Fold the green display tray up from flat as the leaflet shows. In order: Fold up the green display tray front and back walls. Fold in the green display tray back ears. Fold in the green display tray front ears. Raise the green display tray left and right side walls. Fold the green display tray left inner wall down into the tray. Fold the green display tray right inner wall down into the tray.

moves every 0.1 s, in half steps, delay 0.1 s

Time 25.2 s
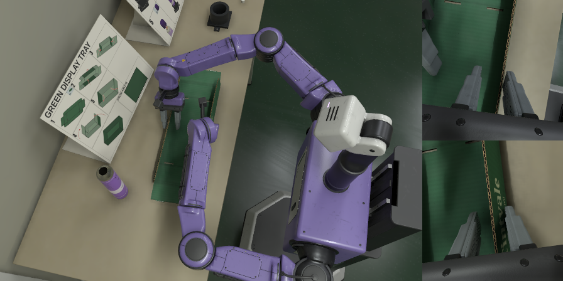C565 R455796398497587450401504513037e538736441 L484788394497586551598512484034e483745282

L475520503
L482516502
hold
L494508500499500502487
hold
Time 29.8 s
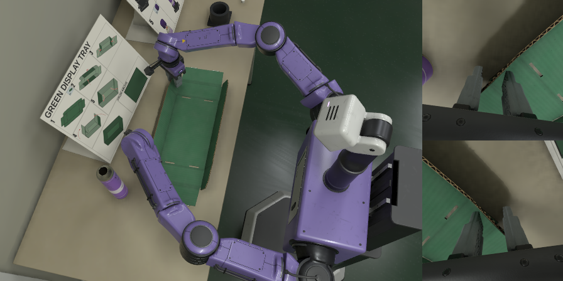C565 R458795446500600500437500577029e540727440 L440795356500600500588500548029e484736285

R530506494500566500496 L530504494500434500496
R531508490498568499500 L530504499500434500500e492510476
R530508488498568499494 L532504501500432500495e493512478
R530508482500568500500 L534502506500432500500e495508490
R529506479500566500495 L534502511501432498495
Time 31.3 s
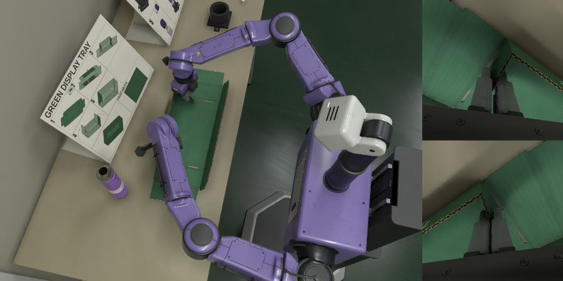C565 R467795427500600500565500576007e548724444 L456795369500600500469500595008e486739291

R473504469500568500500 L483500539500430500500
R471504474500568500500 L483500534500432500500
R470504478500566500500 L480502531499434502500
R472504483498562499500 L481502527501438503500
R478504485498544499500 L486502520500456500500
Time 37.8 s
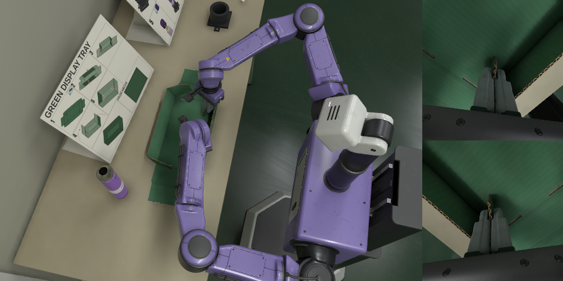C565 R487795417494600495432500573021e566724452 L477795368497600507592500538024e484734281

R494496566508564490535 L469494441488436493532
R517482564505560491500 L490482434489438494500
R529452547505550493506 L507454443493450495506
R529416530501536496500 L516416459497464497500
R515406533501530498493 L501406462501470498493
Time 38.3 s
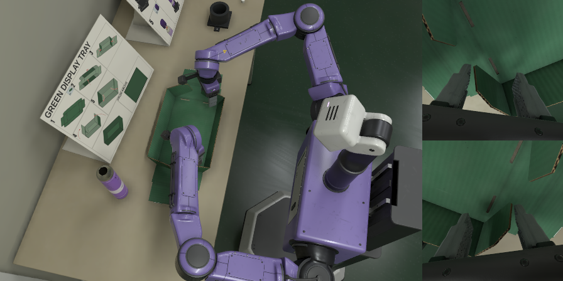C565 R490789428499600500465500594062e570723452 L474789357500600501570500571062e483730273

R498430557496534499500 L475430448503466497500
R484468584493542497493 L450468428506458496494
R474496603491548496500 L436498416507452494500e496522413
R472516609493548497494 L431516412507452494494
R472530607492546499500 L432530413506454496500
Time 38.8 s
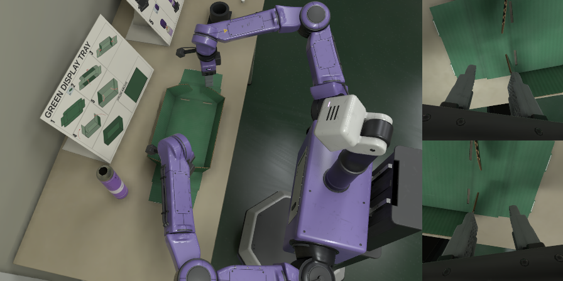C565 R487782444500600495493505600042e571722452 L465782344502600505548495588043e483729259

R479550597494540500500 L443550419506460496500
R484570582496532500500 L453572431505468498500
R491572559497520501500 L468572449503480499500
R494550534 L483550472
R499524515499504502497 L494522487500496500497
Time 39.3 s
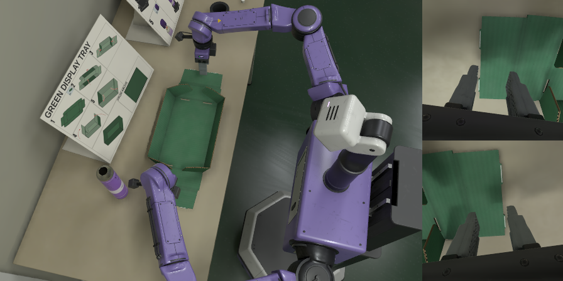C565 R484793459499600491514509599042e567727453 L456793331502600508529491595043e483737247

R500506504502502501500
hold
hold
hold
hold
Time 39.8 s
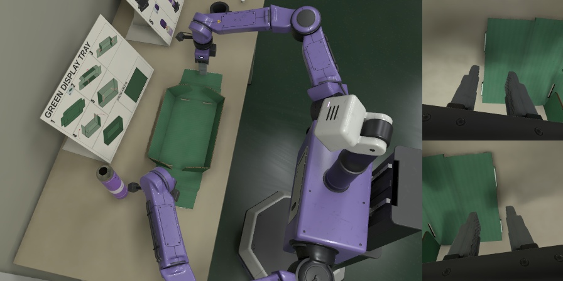C565 R484794460499600492514508599039e567727453 L456794331502600508528491596040e484738247

hold
R495522496500498500500 L503520497500498500500
R491542495500496500500 L505540493500496500500
R489550494 L504550495
R492544493 L504544500
R495526490 L504528508
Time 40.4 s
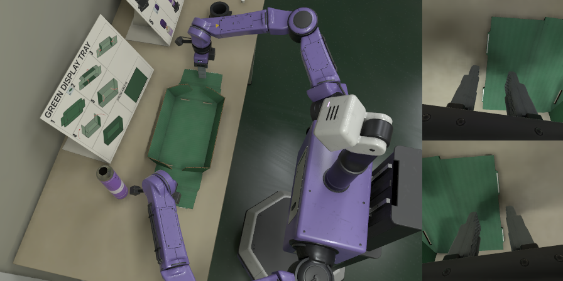C565 R483801459499600492513508599039e565729453 L457801330502600508526491596040e483741246

R499514487 L504514512
R498506482 L503504516
R497506480 L503504520
L502504518
R496506488 L501504513
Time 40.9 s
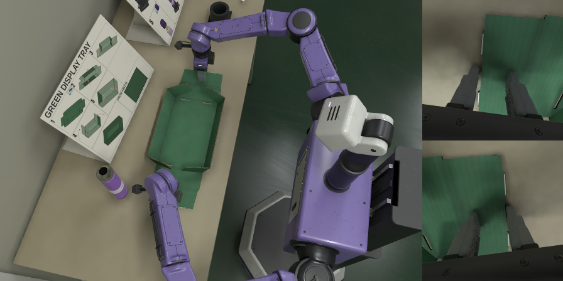C565 R482801457499600493513507599040e564729453 L457802332502600508526492596040e483741248

R497504490496500505500 L501504509503500503500
R497502490496500509500 L501502509506500507500
R497502490494500515500 L501500509510500512500
R497500490492500521500 L501498509514500518500
R499498491490502526500 L501496509519498522500
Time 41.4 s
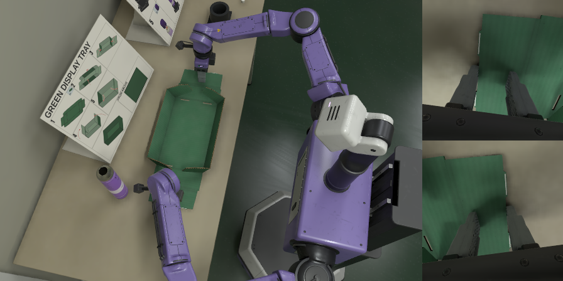C565 R482801456492599493513508599041e568730454 L458801332496599510526492596041e483741247

R499498491489502530500 L501496509521498523500
R499496491487504534500 L501496509524496526500
R497496490484506537500 L501496509525494529500
R498496489485510539500 L501494509527492531500
R498494489485514539500 L502494511526488533500
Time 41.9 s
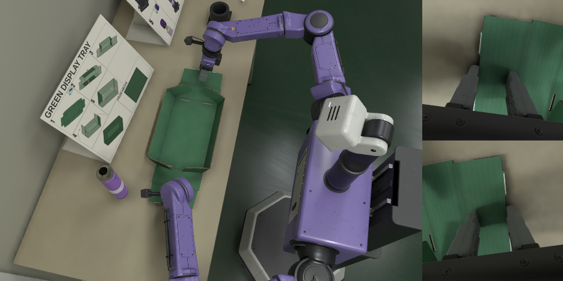C565 R482800456472595489514516598041e579736456 L457800332478595521524484596041e485743240

R498494489487516540500 L502492511528484534500
R499490487486516537494 L504488512527484531494
R500476489489512528500 L505474510521488523500
R499456485492506516493 L504454512512496513491
R498436478497502507500 L506434519504498506500
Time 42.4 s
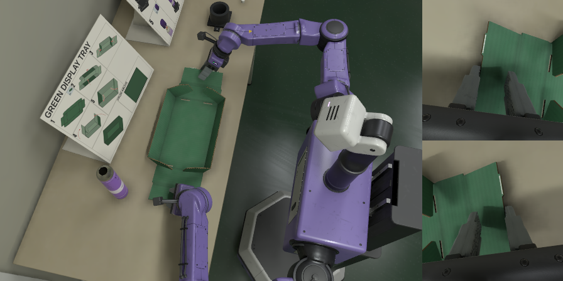C565 R482796456447584488519525595032e595747456 L458796333456584531518474595031e489744232

R494430470502500501500 L507428528497500501500
R495444474 L505442526
hold
hold
hold
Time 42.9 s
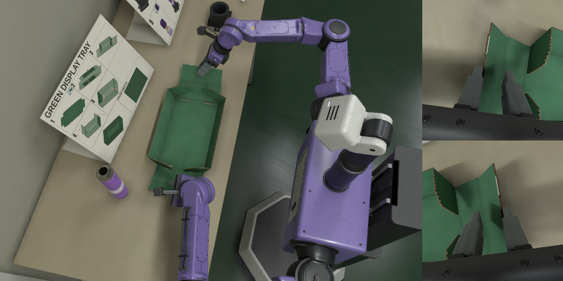C565 R481786453447584490519524595031e594746456 L458786336455584530518476595030e487739236

hold
hold
R495474473504500500497 L503474525497500501497e489490528
R490450447507500498500 L509450550492500504500
R486438418511498500500 L515438580490502503500
R483446404511498498506 L517446596489500502506
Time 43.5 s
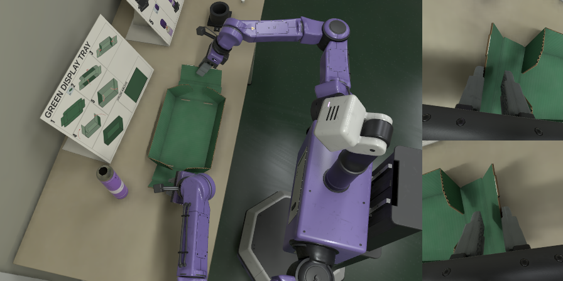C565 R481782448447585492520522596028e592744457 L459782340454584528519478596028e485735243

R480462399511498498500 L519462603489500502500
R480478399510500497507 L519476603489500502506
R482494401507500498500 L520492600
R483506404503500499506 L520504595497500501505
R483516408 L517516590
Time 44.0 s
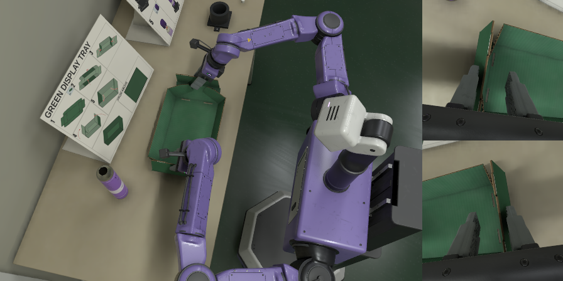C565 R477775429448586498520514597047e583734456 L463775360453586521519486597046e483729267

R485524415 L516522583
R487526431 L513526569
R491524450 L509522550
R497510480 L503508520
R503492510498500499505 L496490488502502501506
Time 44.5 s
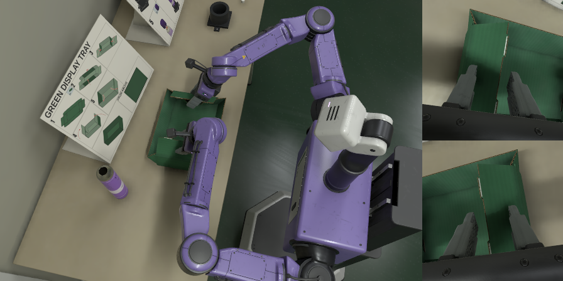C565 R474779414449586499520513597047e576730455 L466779374453586521519487597046e484730280

R510468553 L488468446
R518456594500500500514 L480458405500500500508
R525458633502500501500 L475460369497500501500
R524464646506496500500 L472464348496498500503
R505452594508480501500 L486454362503484499500
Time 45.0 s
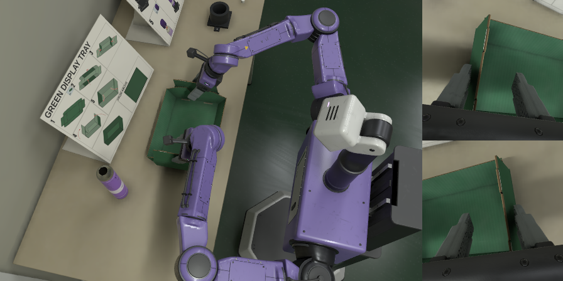C565 R476774426449586499520513597060e583734456 L463774363453586521519487597061e483727267

R481438523508462501500 L502442392514468497505
R455442455506442502500 L519448422526450495500
R440462422506430502500 L529468440533438493505
R435486407505422504500 L535490451537432493500
R432504402505418504500e412462480 L537506458540430491505e502524471
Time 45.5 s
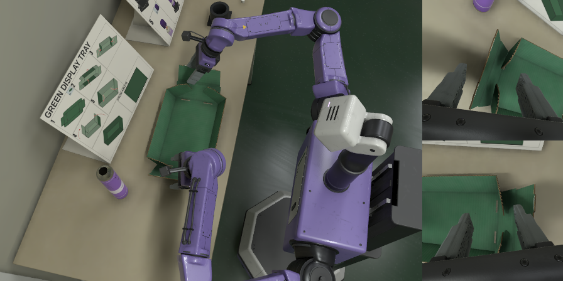C565 R471764429451586486487508599060e577728455 L465764341450584519493473596074e486725246

R433516400504416506500 L538514463540430491500
R433526400504416506500 L539520465539430493505
R433536400504416506500 L539526470539432493500
R435542401504418506500 L542530473539432493505
R437550401504418506500 L543534478540432491500
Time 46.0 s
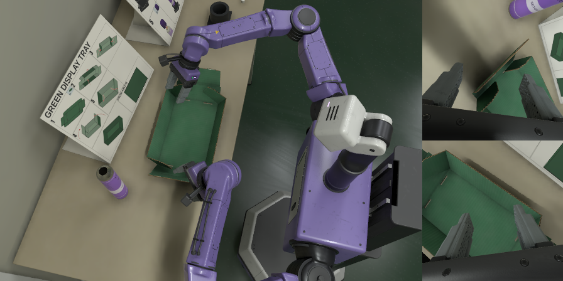C565 R459767412462586466439505579060e561724450 L471767334445582517452453574084e486730242

R436558403503418503500 L542538479540430491505
R438564404503416503500 L542542484540430491500
R439566411503420503500 L543544488537434493500
R458550435502442505500 L531534492527454495500
R477528464 L518520496
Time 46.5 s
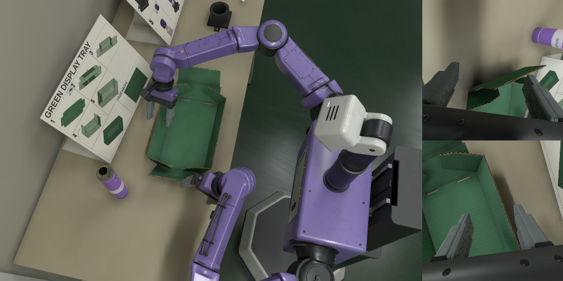C565 R445779391487587452404501528060e532728433 L481776330443581512422441524094e484736244

L509508499504490500500
hold
R500500500 L502500501
hold
hold
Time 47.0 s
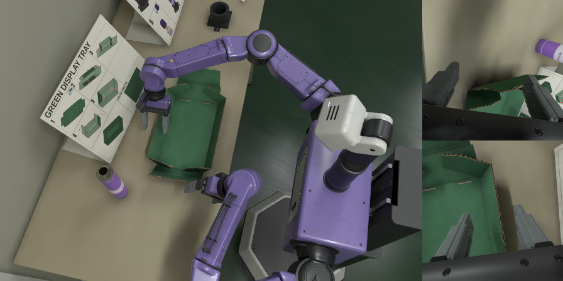C565 R443781388490587451402500520060e530728432 L482777330442581511421441516094e484737245

R498502499 L494500500
R496508500501500498500 L490504503
R496534500 L490516503
R498564499 L493532502
R503586499 L496542500
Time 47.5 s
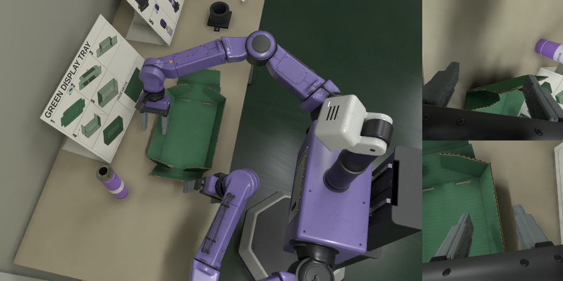C565 R442784388491587451402500520060e529730431 L481779330442581511421441516094e484738245

R506590500500500500492 L498546499
R511568498 L500548500
R516540497500500500476 L501544498
R521514495 L503532499
R523500496500500500480 L503518499
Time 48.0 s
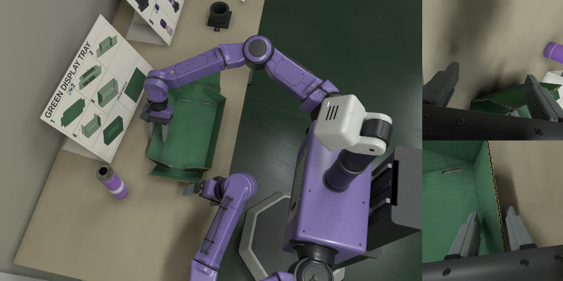C565 R444798387491587451402500519029e530735433 L481788330442581511421441516094e484743245

R520498497
R513502499
R509502499500500500495
R504504500
hold
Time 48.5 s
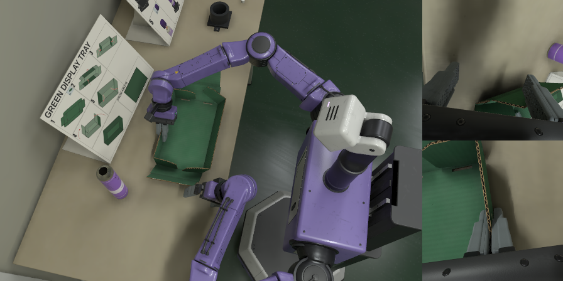C565 R447798387491587451402501520007e532735435 L481789330442581511421441516094e484743245

hold
L502486529
L505474560503502499500
L508464599510502497500
L511464624518502496500
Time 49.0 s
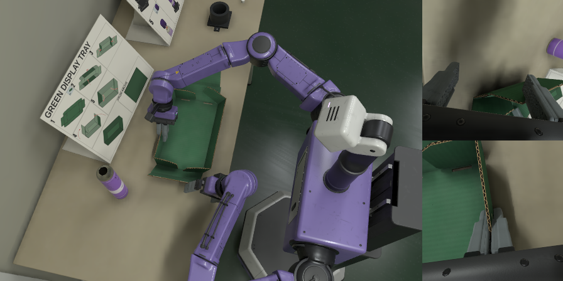C565 R447798387491587451402501520006e532735435 L482786337442581513421441515094e482742252

L510478621524502494500
L508494603526500495500
L506504579526502493500
L503506559524502492500
L485506546521502489500
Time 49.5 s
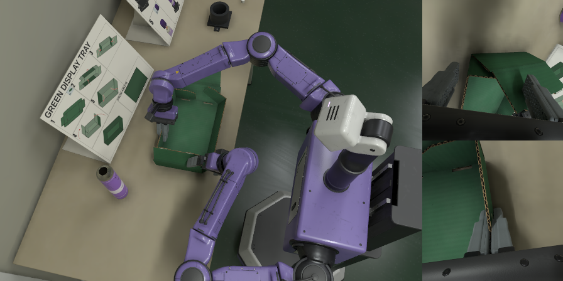C565 R447798387491587451402501520006e532735435 L484784357446580526418443506094e481747265

L467504537516504487500
L451504533511504487500
L448506532508504486500
L458510531504504484500
R501504498 L475516533499506480500
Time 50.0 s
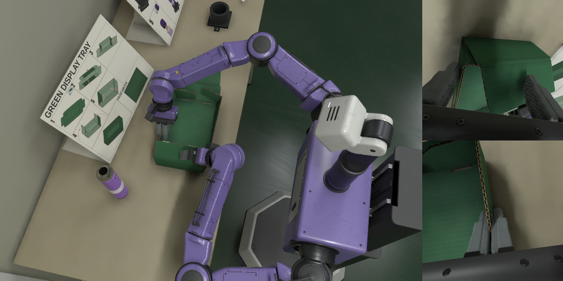C565 R447798387491587451402501520006e532735435 L477784363453582533414450503094e481753265

L489516530491508478500
L493516525482508474500
L497508514472512466500
L499498502463518456500
L500488489459526450500
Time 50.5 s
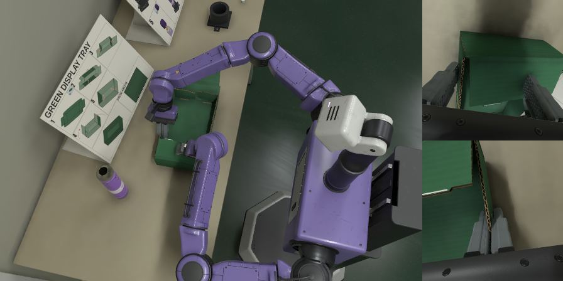C565 R447798387490587451402500519006e532735435 L475787367475594523406471515094e482752273

L500480483457532450500
L496478477457542454500
L491480473460554464500
L484486468467566481500
L477494466474576501500
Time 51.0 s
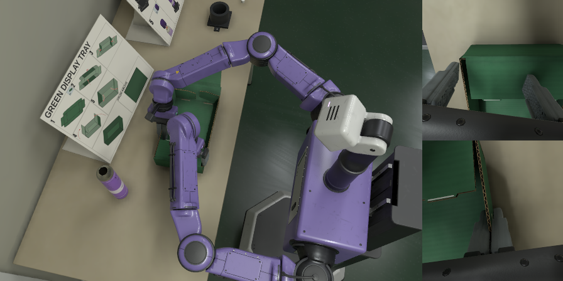C565 R447798387490587451402500520006e532735435 L474783364504600499410504544094e483743281

L463500467478586518500
L453502472482590530500
L452502480486580531500
L455502489491566531500
L459502495494556528500
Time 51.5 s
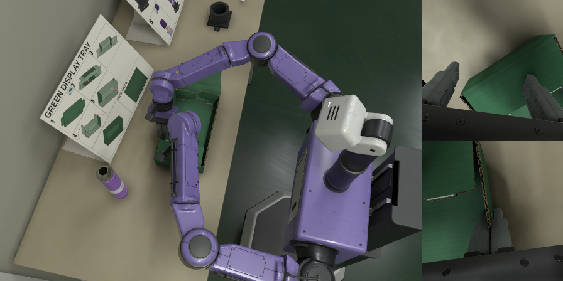C565 R447798387490587451402500520006e532735435 L466783358484598489452502587093e484732281

L458504499496552528497
L451502505497560535500
L447500510497570542496
L445496516496572550500
L452496520494566551496
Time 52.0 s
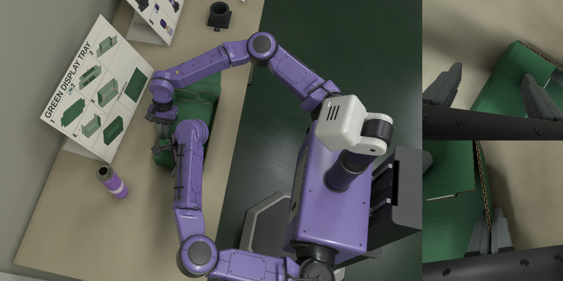C565 R447798387490587451402500520006e532735435 L457783359460592498489497599086e484730277

L465504519496552539500
L477514517497536525496
L488528510496520509500
L493536506495508502494
L495542502492502499500
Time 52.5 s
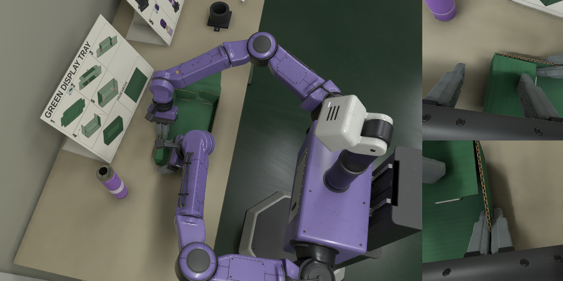C565 R447798387490587451402500520006e532735435 L452785362443581512521501598072e483731272

L497542501489500500487
L498538499487498500500
L499536497485498499485
L497530497488498498500
L500526496490498498487
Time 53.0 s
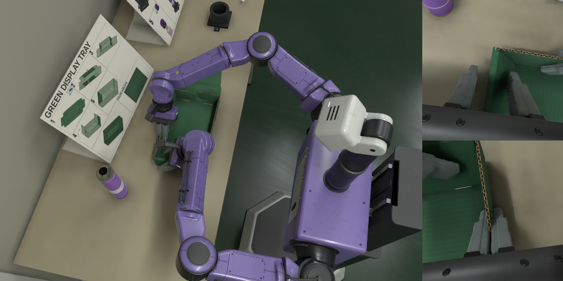C565 R447798387490587451402501520006e532735435 L451791362443582506521507598044e483732276

L504526495
L508528495
L509530493
hold
L503520493
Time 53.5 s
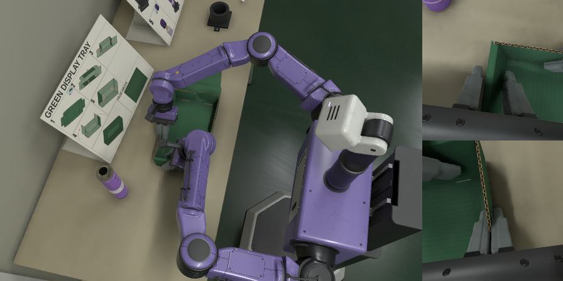C565 R447798386490587451402501520006e532735435 L452794363442581505521509597032e483733278

hold
hold
L501514492
L501514492495498496468
hold
hold
